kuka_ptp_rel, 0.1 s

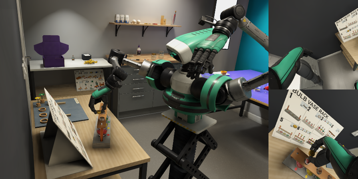R joints 123 49 -107 117 -111 87 -87, 501 -173 185, -1 -1 -100, 90 -44 0, 19, tips 15 30 124, 23 64 125, 7 64 125, -10 43 56, -22 42 51. L joints 19 125 34 101 122 -88 28, 370 304 486, 0 0 -100, -100 0 0, 96, tips 15 12 123, 21 -106 124, 4 -106 125, -13 -107 122, -28 -104 102. Torso joints 255. Base. Camera 1003 724 656, -60 -74 -32, -79 61 5

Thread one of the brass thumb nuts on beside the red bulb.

R: PTP_REL {A1 -0.28, A2 -2.38, A3 0.39, A4 -1.31, A5 0.48, A6 0.14, A7 1.53}
R: GRIP(4.1)
L: PTP_REL {A1 0.00, A2 0.07, A3 0.04, A4 0.01, A5 0.04, A6 0.00, A7 0.04}
